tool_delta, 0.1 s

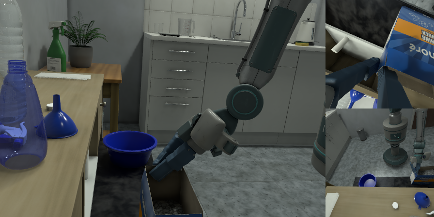R 13 325 601, -69 72 0, 15 14 -98, 2. Camera 994, 2 28 96, 100 -8 0

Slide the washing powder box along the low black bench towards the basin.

R500500500499500501498
